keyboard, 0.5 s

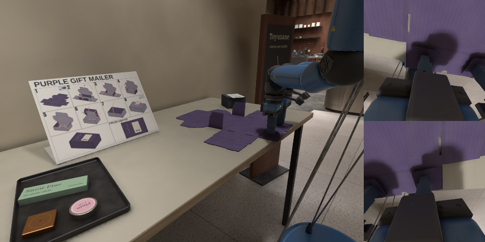R 444 313 913, 0 100 0, 63 0 78, 0. L 354 313 801, 0 100 -1, 63 1 77, 0. Base. Camera 335, -1 31 95, 100 3 0

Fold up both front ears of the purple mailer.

R> d8 r27 w9 L> a8 r24 s9
